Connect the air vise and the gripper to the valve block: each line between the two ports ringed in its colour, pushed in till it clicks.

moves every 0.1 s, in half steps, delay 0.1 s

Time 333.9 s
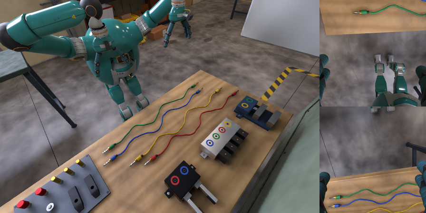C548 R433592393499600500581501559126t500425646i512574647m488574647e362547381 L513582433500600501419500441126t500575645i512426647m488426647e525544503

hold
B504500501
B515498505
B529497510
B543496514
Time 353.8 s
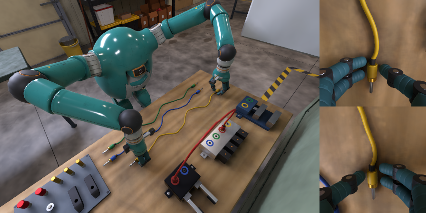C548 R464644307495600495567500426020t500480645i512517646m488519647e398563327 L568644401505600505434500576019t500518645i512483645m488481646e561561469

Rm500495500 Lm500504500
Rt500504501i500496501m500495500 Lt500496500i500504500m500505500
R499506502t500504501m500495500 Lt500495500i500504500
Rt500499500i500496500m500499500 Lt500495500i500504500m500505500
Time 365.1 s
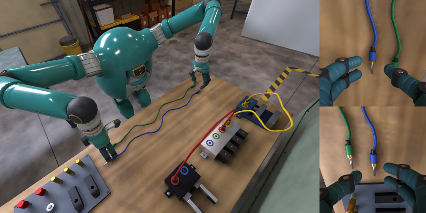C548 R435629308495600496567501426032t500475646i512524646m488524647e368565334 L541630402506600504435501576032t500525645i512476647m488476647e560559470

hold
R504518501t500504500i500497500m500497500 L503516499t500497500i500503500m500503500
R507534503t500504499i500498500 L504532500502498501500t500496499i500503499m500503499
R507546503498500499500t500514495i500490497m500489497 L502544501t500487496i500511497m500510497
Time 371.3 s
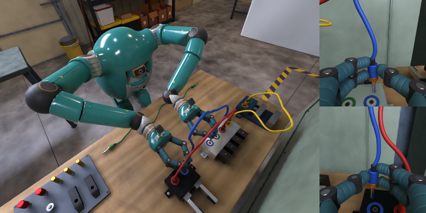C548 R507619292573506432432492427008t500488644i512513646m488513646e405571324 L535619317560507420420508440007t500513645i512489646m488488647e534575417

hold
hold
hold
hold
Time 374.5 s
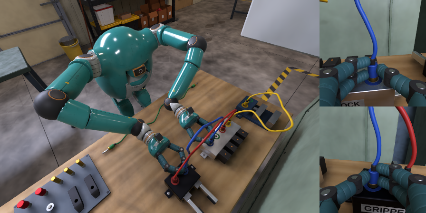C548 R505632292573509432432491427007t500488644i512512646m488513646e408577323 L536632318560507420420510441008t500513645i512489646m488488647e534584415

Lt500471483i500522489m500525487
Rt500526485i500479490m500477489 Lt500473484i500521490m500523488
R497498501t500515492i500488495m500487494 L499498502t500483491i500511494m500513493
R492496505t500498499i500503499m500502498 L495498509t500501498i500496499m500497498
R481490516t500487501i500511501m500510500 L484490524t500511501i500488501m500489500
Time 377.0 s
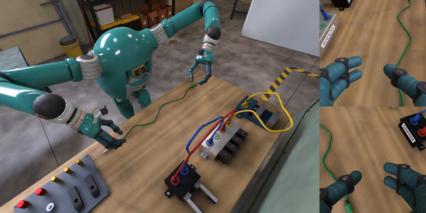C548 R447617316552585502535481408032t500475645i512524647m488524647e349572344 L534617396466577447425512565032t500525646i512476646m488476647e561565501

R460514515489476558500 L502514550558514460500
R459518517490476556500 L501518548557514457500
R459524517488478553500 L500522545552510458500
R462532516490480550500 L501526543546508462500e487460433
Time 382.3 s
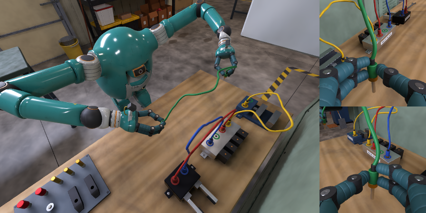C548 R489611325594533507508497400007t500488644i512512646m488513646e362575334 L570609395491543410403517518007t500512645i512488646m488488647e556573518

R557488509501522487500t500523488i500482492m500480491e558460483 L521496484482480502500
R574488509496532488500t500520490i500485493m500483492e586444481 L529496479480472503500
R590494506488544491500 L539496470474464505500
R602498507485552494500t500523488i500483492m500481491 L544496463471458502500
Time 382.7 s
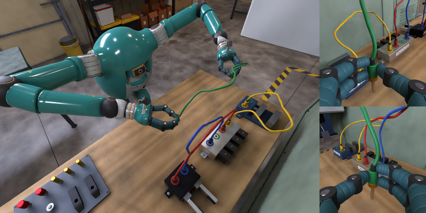C548 R503608327596523487487497401008t500488644i512512646m488513646e375568330 L576608390508529405401516497007t500512645i512488646m488488647e557573517

R607502506487554495500t500525486i500480491m500478490 L551504462473454503500
R609510507490554492500t500528483i500478489m500476488 L555508457478452500500
R611516506492552488500 L556518455482452502500
R604528503495544485500 L550528457487456501500
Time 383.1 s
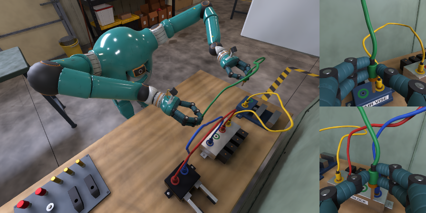C548 R525609327585516450451490413007t500488644i512512646m488513646e413558330 L588609382539513409408512463007t500512645i512488646m488488647e561571506

R592540501495534485500 L543538461489462500500
R568546496495522490500 L532540467494474500500
R545544494498510495500 L520538475
R521528495t500527485i500479490m500477489 L511524487500496500500
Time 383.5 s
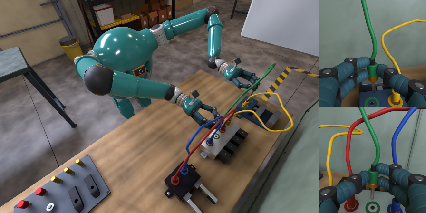C548 R542617325573508432432491427007t500488644i512512646m488513646e444568338 L597617374559508419419508442007t500512645i512488646m488488647e566574486

R507512498t500521489i500484493m500481492 L503510497
Rt500520490i500485493m500483492
hold
L500500500
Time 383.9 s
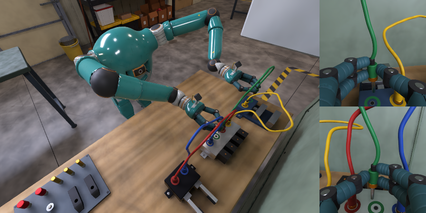C548 R544619325573507432432491427008t500488644i512513646m488513646e447571339 L598619373559508420420508441007t500512645i512488646m488488647e566575483

hold
hold
R496504499 L499502502
R493506495 L500508504
R491512495498500499500 L500514504501500498500
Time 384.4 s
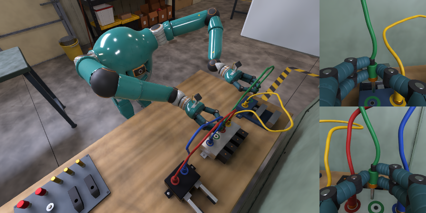C548 R544620325573507432432491427008t500488644i512512646m488513646e447572338 L598619373559508420420508441007t500512645i512488646m488488647e566575483

R493514495 L500518504
R496516499 L499520502
R500516500 L500520500
R500516500 L500518500
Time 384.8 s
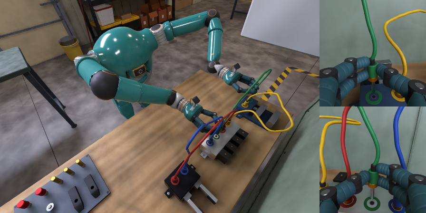C548 R542622324573507432432491427008t500488644i512512646m488513646e447573338 L598623374560507420420509441007t500512645i512488646m488488647e567577483

R500516500 L500516500
R500514500 L500514500
R500514500 L500514500
R500520500 L500520500
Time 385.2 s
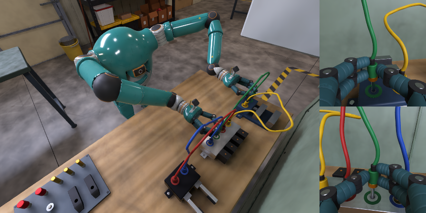C548 R542626324573507432432491427008t500488644i512512646m488513646e448576338 L598626374560507420420509441007t500512645i512488646m488488647e567579482

R500528500 L500528500e501508485
R500536500t500521489i500484493m500482492 L500536500
R500544500t500524487i500481492m500479491 L501546498
R502542501t500527484i500479490m500477489 L501544498
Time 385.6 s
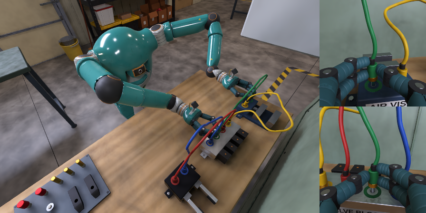C548 R542629324573505432432491427008t500488644i512513646m488513646e449579338 L598629374560506420420510441007t500512645i512488646m488488647e568581479

R500550500t500528483i500478489m500476488 L500550500
R501550498 L500552500
R503536499 L503542499
R500518500 L500518500
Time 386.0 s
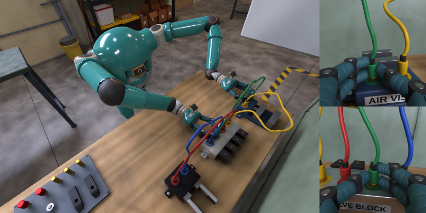C548 R542632324573503432432491427007t500488644i512513646m488513646e450582338 L598632374560504420420510441007t500512645i512488646m488487647e568583478

R501506498 L502506501
R501500498 L500500500
R500496500 L500496500
R500496500
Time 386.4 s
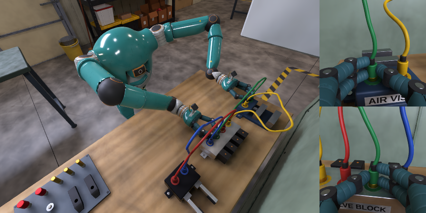C548 R542632324573506432432491427007t500488644i512513646m488513646e450581338 L598632374560507420420510441007t500512645i512488646m488487647e568582479

hold
Rt500523488i500482492m500480491
Rt500522488
Rt500523488 Lt500471483m500526487
Rt500513493i500490496m500489495 L499498502t500482490i500512494m500516492
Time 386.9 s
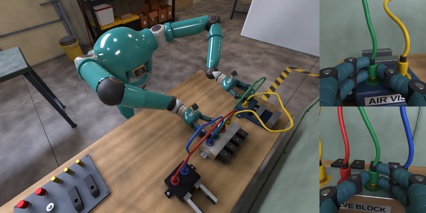C548 R542632324573507432432491427007t500488644i512513646m488513646e449580338 L598632374560508420420510441007t500512645i512488646m488487647e568582479

R495498502t500494499i500507500m500506499 L498500506t500504498i500494499m500496498
R484496513t500480501i500519501m500518500 L487496517t500520501i500480501m500481500
R468492528t500478501i500521500m500521500 L476492536t500523501i500478501m500479500
R450488543t500482502i500516501 L464486555m500482500
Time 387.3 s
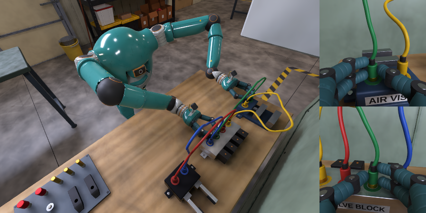C548 R541631325573506432432491427018t500482644i512518646m488518646e449579338 L597632375560507420420509441016t500517644i512483645m488483646e568581481

R439478548t500492500m500507500e482468495 L459478568t500508500i500492500m500492500
R432460549t500498500i500502500 L459460574i500498500
R427444547 L462444578
R433436537 L471436570
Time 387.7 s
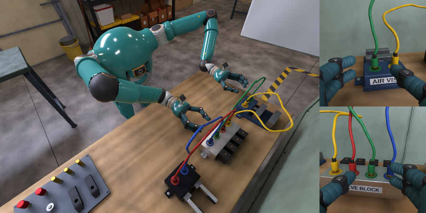C548 R529626335573507432433491427050t500465645i512533647m488533646e445573337 L589626389560507420420509441051t500535645i512467647m488467647e566578495

R446434524 L482434558
R461442513 L491442541
R472454506 L496456528
R484474503 L499476515
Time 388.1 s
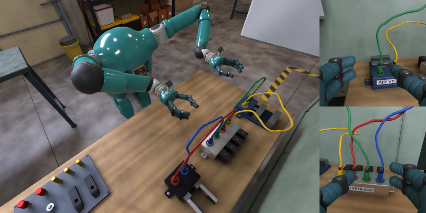C548 R516611341573507432432491427050t500466645i512533646m488533646e435561335 L584611402559507420420509441051t500535645i512467647m488467647e557575517

L500492504
hold
hold
hold
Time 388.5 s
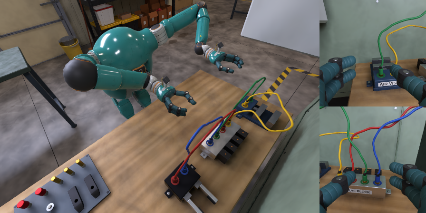C548 R515609341573507432432491427050t500466645i512533646m488533646e434561335 L584609403559507420420509441051t500535645i512467647m488467647e557575518

hold
hold
hold
hold
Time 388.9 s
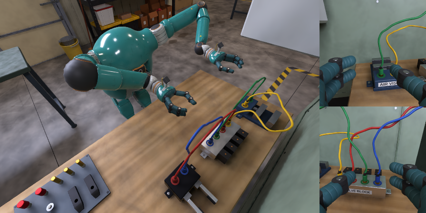C548 R515609341573507432432491427050t500466645i512533646m488533646e434561335 L584609403559507420420509441051t500535645i512467647m488467647e557575518

hold
hold
hold
hold
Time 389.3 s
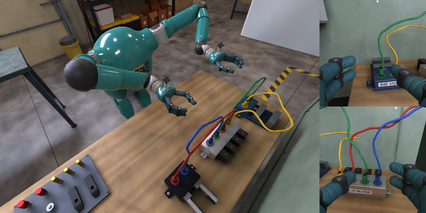C548 R515609341573507432432491427050t500466645i512533646m488533646e434561335 L584609403559507420420509441051t500535645i512467647m488467647e557575518

done
